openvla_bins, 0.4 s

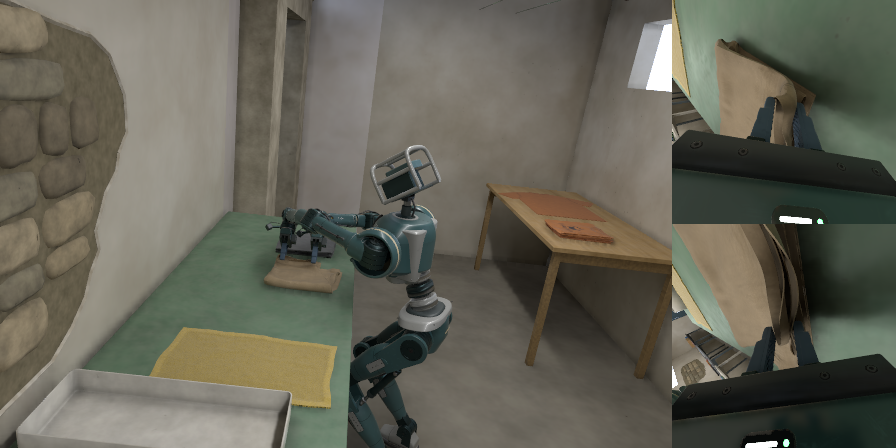R -96 164 2119, -12 91 -41, -2 41 91, 24. L -230 149 2118, -12 90 -41, -3 41 91, 24. Base. Camera 866, 10 -95 -31

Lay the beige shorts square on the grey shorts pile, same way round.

129 126 133 130 128 129 56 128 126 133 132 129 127 55 128 128 128
